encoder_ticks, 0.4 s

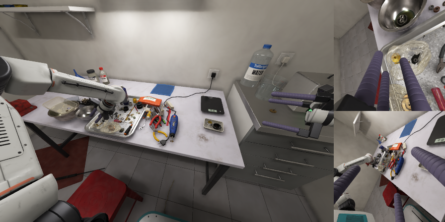R joints 160 96 40 116 -18 -61 154, 545 -287 1053, 44 87 -24, 87 -48 -13, 116. L joints 146 41 8 104 -57 -101 -40, 522 566 828, -19 70 -69, 93 -11 -36, 42. Torso joints 546. Camera 136 19 1313, 74 17 -65, 23 -97 0
3866,3144,2504,3366,1839,1355,3805,116,3712,2509,2136,3232,1405,901,1597,42,546

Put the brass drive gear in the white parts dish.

3866,3143,2504,3366,1840,1355,3804,116,3671,2502,2144,3176,1461,895,1626,18,546
